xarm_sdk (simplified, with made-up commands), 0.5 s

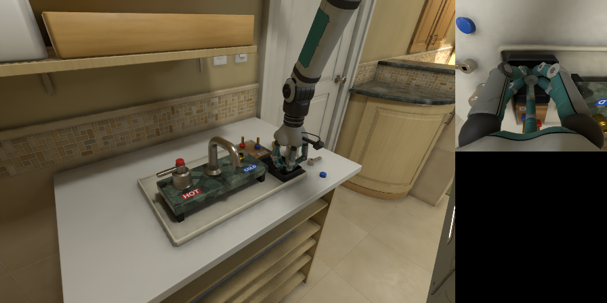R 513 -244 46, 0 0 -100, 89 46 0, 24, tips 0 -19 147, 18 -6 148, 12 17 147, -13 16 147, -19 -6 147. Base. Camera 205 346 469, 61 -61 -51, -71 -71 0
arm.set_servo_cartesian([512.8, -244.5, 45.5, 179.9, -0.2, 117.2])
arm.set_gripper_position(128)
arm.move_thumb(0.0, -18.6, 146.7)
arm.move_index(18.0, -5.7, 147.7)
arm.move_middle(11.8, 16.7, 146.5)
arm.move_ring(-12.7, 16.4, 146.9)
arm.move_little(-18.8, -5.8, 146.5)
base.move(0.0, 0.0, 0.0)

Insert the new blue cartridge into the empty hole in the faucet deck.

arm.set_servo_cartesian([516.0, -245.9, 86.1, 179.6, 0.4, 116.7])
arm.set_gripper_position(261)
arm.move_thumb(0.0, -32.5, 146.7)
arm.move_index(31.4, -10.4, 146.4)
arm.move_middle(20.4, 27.7, 146.5)
arm.move_ring(-20.6, 27.7, 146.6)
arm.move_little(-32.0, -10.5, 146.4)
